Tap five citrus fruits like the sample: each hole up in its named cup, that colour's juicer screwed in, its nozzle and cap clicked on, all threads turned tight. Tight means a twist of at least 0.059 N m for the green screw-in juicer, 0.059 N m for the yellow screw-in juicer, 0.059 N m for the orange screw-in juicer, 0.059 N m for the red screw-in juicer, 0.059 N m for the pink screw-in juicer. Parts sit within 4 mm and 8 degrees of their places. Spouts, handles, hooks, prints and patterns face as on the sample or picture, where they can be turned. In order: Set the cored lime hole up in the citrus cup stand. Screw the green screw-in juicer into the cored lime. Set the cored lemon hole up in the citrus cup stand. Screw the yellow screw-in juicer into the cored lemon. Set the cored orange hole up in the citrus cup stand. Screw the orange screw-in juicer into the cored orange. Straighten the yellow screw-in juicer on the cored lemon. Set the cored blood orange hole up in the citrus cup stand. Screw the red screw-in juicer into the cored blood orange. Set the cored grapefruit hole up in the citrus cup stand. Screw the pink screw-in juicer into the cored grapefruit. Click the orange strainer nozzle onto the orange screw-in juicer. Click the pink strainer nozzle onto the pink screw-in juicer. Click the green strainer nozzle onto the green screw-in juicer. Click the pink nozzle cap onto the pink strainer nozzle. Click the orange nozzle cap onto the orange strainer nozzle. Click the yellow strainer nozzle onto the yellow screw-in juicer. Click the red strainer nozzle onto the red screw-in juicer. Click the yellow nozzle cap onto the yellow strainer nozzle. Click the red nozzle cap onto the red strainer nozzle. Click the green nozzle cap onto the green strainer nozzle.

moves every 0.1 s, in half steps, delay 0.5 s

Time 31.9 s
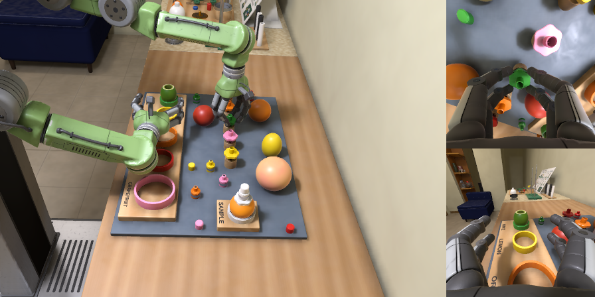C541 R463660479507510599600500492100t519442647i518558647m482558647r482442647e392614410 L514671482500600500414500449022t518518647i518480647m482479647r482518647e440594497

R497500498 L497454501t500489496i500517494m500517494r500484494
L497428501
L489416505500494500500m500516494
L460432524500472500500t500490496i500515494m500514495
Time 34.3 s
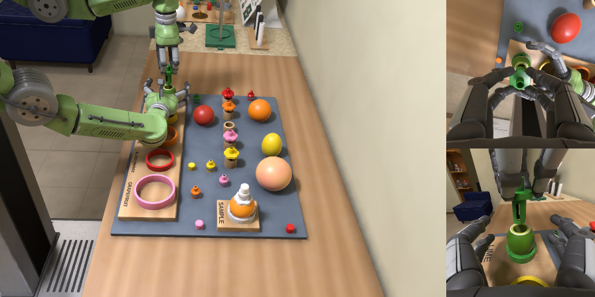C541 R466666512507510599600501493100t519442647i518558647m482558647r482442647e404618420 L466649513500600500525500403017t519516646i518482646m482482645r482516646e390599509

L501500498i501514495m501514495r501485494
hold
hold
hold
Rm500485501r500516501
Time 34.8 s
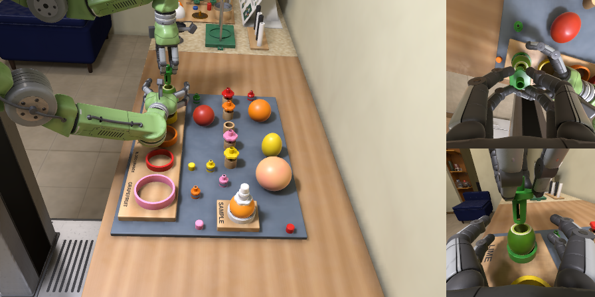C541 R465666512507510599600500492100t519442647i518558647m482558647r482442647e403618420 L465649513500600500525500403017t518516646i518482646m482482645r482516646e390599509

Rm500482501r500518501
Rm500483501r500517501
Rm500486501r500514501 Lt500491497i501514495m501514495r501485494
Rm500487501r500512501
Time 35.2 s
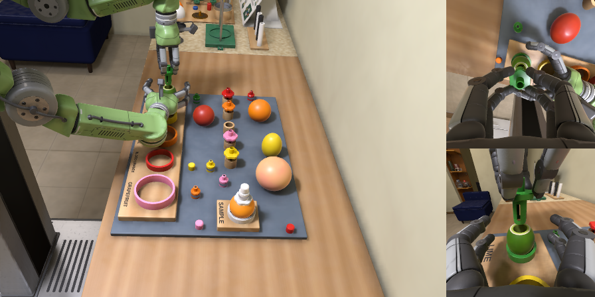C541 R466666512507510599600500492100t519442647i518558647m482558647r482442647e404618420 L466649513500600500525500403017t518516646i518482646m482482646r482516646e390599509

Rm500487500r500512500 Li501514495m501514495r501485494
Rm500487500r500513500 Li501513495m501513495r501486494
Rm500487499r500513499 Lt499492497i501512496m501512496r501487495
Rm500486498r500513499 Lt499493497i501512496m501511496r501488496
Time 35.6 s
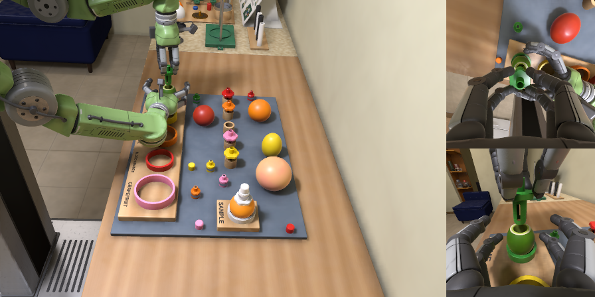C541 R466666512507510599600500492100t519442647i518558647m482541648r482460648e404618420 L466649513500600500525500403017t518516646i518482646m482482646r482516646e390599509

Li501511496m501511496r501488495
Li501511496m501510496r501489496
Li501511496m501511496r501488495
L497500498501498498500t500492497i501512496m501512496r501487495
L498506499499484497500i501513495m501513495r501486494
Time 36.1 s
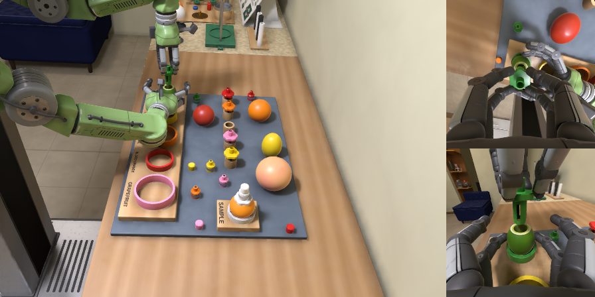C541 R466666512507510599600500492100t519441647i518558647m482531649r482469649e404618420 L466649513500600500525500403017t519516646i518482646m482482646r482516646e390599509

L498514499498470499500
L497520501500476500500t499491497i501513495m501513495r501486495
L497520498500494500500
L497514498500522500500
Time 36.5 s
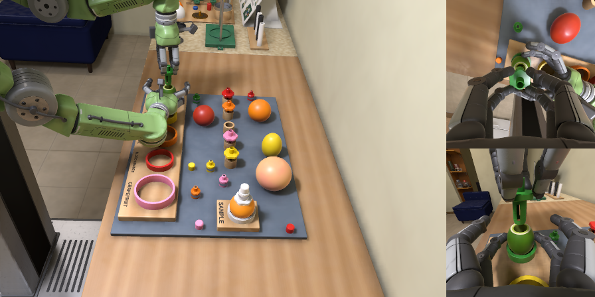C541 R466666512507510599600500492100t519441647i518558647m482530649r482469650e404618420 L466649513500600500525500403018t518516646i518482646m482482646r482516646e390599509

L495508497500548500500t500495498i501509498m501508498r501491497
L497508498500578500500t500498499i501504499m501504499r501495498
L497510498500598500500i501504499m501504499r501495498
R498500499 L497510501502608501500i501505499m501505499r501495498
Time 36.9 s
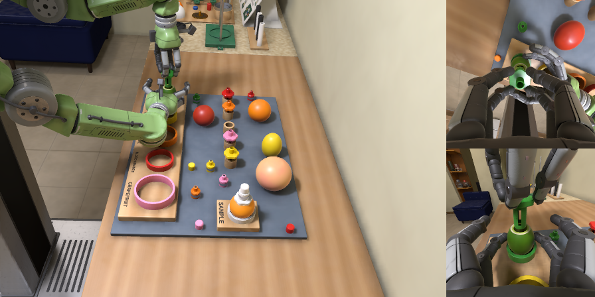C541 R466666512507510599600500492100t519441647i518558647m482530649r482469650e404618420 L466652513501600500539500408018t519516646i518482646m482482645r482516646e389600509

L497510501502610501500t499497499i501504499m501505499r501494498
L496510499502612501500i501504499m501504499r501494498
L496510499502610501500i501504499m501504499r501494498
L497510501502610501500i501504499m501505499r501494498
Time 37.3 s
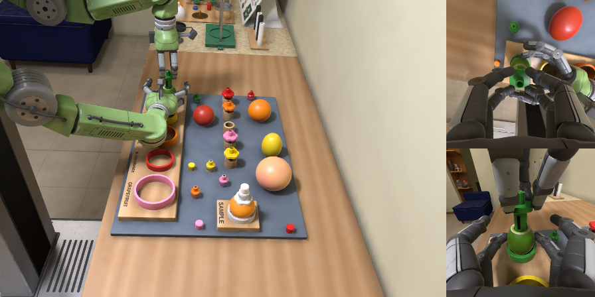C541 R466666512508510599600500492100t519441647i518558647m482530649r482469650e404618420 L466653512501600500509500400016t519515646i518483645m482482645r482516646e389602509

L497510501501610503500i501504499m501505499r501494498
L497510501501610503500i501504499m501505499r501494498
L497510501502612501500i501504499m501505498r501494498
L497510501500610500500i501504499m501504498r501494498
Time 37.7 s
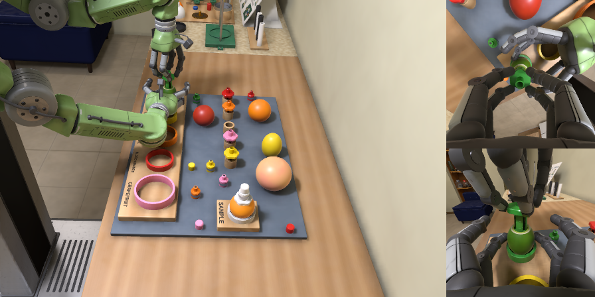C541 R466666512508510599600500492100t519441647i518558647m482530649r482469650e404618420 L466654512501600500446501416017t519516646i518483645m482482646r482516646e389605509

L498508499500610500500i501504499m501504498r501494498
L498508499502610501500i501504499m501504499r501494498
L498510499503612499500i502504499m501504499r501494498
L498510499502610501500i502504499m502504499r502494498
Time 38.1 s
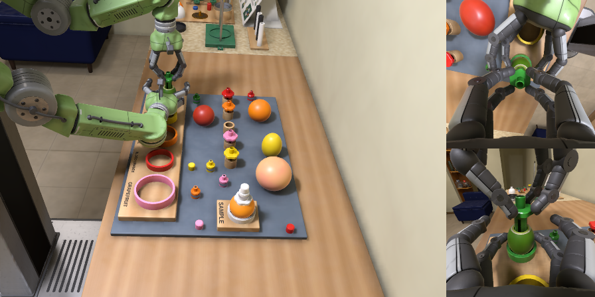C541 R466666511508510599600500492100t519441647i518558647m482530649r482469650e404618420 L466654512501600500401501488017t518516646i518483645m482482646r482516646e390609509

L497508501502610501500i502504499m502505499r502494498
L497508501500610500500i502504499m502505499r502494498
L498510499501610498500i502504499m502505499r502494498e500508500
L498508499501610498500i502504499m502504499r502494498e498502499
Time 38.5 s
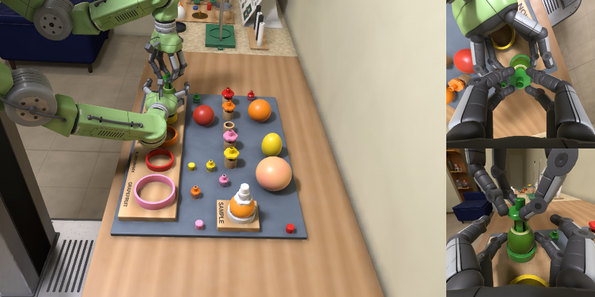C541 R466666511508510599600500492100t519441647i518558647m482530649r482469650e404618420 L466655512501600500421501561017t518516646i518483645m482482645r482516646e391612509

L498510499503610499500i502504500m502504499r502494498e500504500
L498510499502610501500i502504500m502504499r502494498e500508500
L497508498502610501500i502504499m502505498r502494498
L497508498500612500500i502504499m502505499r502494498e497508501
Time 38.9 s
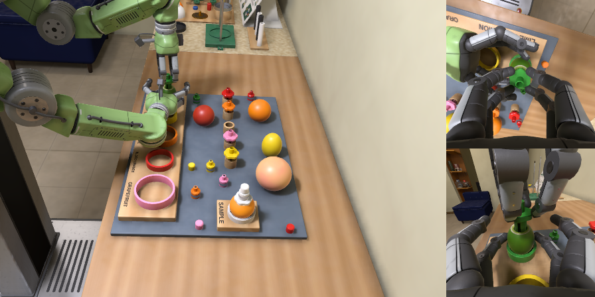C541 R466666511508510599600500492100t519441647i518558647m482530649r482469650e404618420 L466656512501600499486501599017t518516646i518483645m482482645r482516646e392616509

L498510499500612500500i502504499m502504499r502494498e497510501
Re503494502 L497510501500610500500i502504499m502504499r502494498e497506501
L496508499501608498500i502504499m502505498r502494498e497506501
L496508499501594498500i502504499m502505498r502494498e496506499
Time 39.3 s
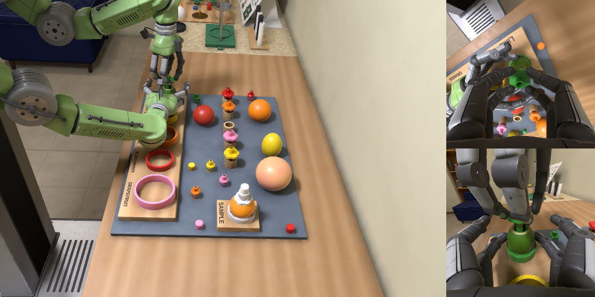C541 R466666511508510599600500492100t519441647i518558647m482530649r482469650e404618420 L466657512500600500559500580017t518516646i518483645m482482646r482516646e392616509

L497508498500574500500i502504500m502504499r502494498
L497506498500542500500i502504500m502504499r502494498
L497506501500516500500i502504499m502504499r502494498
L497506501i502504499m502505499r502494498
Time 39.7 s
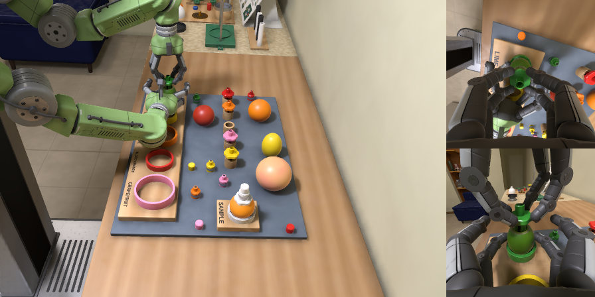C541 R466666511508510599600500492100t519441647i518558647m482530649r482469650e404617420 L466657512500600500599500515017t518516646i518483645m482482646r482516646e392617509

Li502504499m502505499r502494498
Lt500498499i501503499m501504499r501495498
L496504499t500499500i500501500m500501500r500498500
Lt500501500i500499500m500499500r500501500
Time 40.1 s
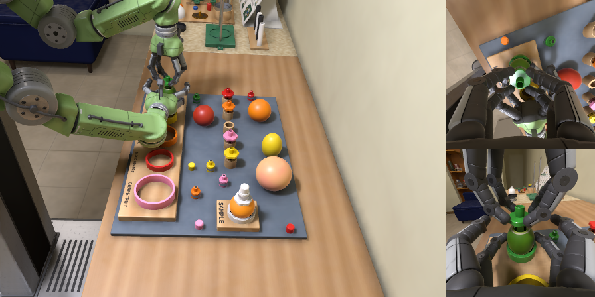C541 R466666511508510599600500492100t519441647i518558647m482530649r482469650e404617420 L466658512501600500594499465017t518516646i518483645m482482645r482516646e392618509

Lt500501500i500499500r500502500
Lt500502500i500498500m500498500r500502500
L497502501t500503500i500497500m500497500r500503500
L497502501500498500500t500508500i500493501m500493500r500507500
L497502501500478500500t500509501i500491502m500491501r500508501
L498500499500454500500r500507501
L497498498498426499500i500498501m500498501r500503501
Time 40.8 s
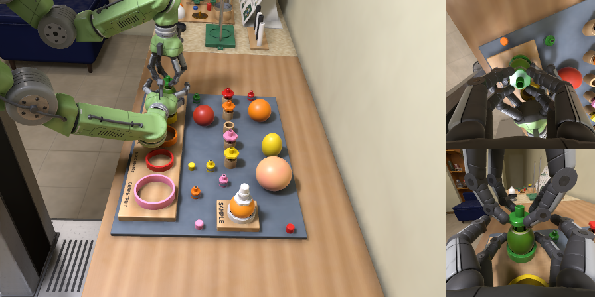C541 R466666511508510599600500492100t519441647i518558647m482530649r482469650e404617420 L466658512501600500593499463019t519517646i518482645m482481645r482518646e392618509

L497498498498408499500t500501500r500501500
L498498499497398501500
L498498499499396502500t500499500
L498500499500394500500
L498500499500396500500
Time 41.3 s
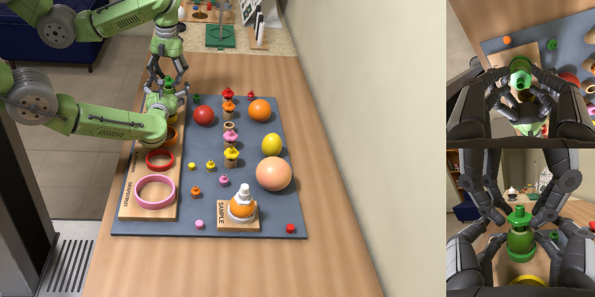C541 R466666511507510599600500492100t519441647i518558647m482530649r482469650e404617420 L466659512501600500598499479036t519526646i518474646m482473646r482525646e392617509

L497498501500396500500e498486499
L497498501500396500500
L498500499500394500500
L498500499498396499500
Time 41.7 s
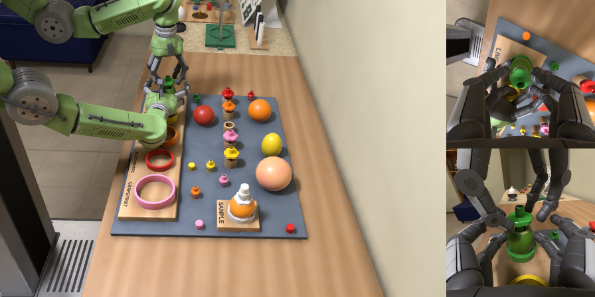C541 R466666511507510599600500492100t519441647i518558647m482530649r482469650e404617420 L466658512500600499588500547036t519526646i518474647m482474646r482526647e391614509

L498498499498396499500
L498498499500396500500
L498500499499394502500
L498498499498396499500e500490500
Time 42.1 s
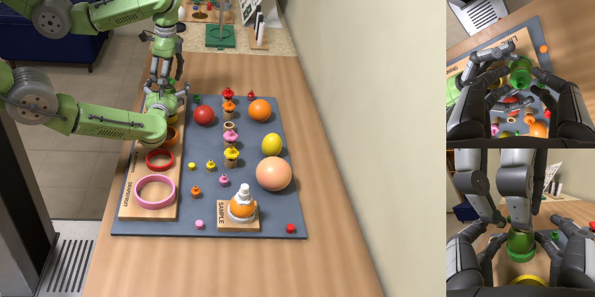C541 R466666511507510599600500492100t519441647i518558647m482530649r482469650e404617420 L466658512501600500533500594035t519526646i518474647m482474646r482526647e390610509

L497498501498396499500e500502500
L498498499500396500500
L498500499500394500500
L498500499500396500500
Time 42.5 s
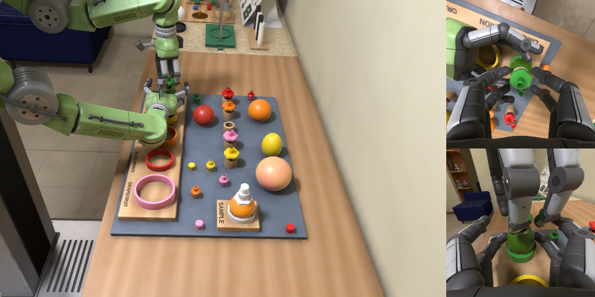C541 R466666511507510599600500492100t519441647i518558647m482530649r482469650e404617420 L466658512501600500459500591035t519526646i518474647m482474646r482526647e389606509

L497500501500396500500
L498498499498398499500
L498498499498412499500
L498498499500430500500
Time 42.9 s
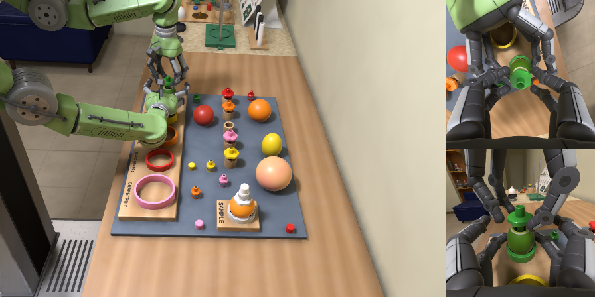C541 R466666512507510599600500492100t519441647i518558647m482530649r482469650e404617420 L466658512501600500408501539035t519526646i518474647m482474646r482526647e389605509

L498498499500460500500
hold
hold
hold
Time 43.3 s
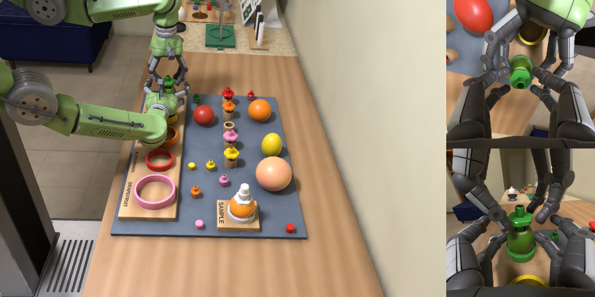C541 R466666512507510599600500492100t519441647i518558647m482530649r482469650e404617420 L466659512500600500406500467035t519526646i518474647m482474646r482526647e388601508

Lt500495500i500506500m500505500r500495500e500508500
Lt500489500i500511500m500511500r500489500
L498496499t500488500i500512500m500512500r500488500
Lt500498500i500502500m500505500r500495500
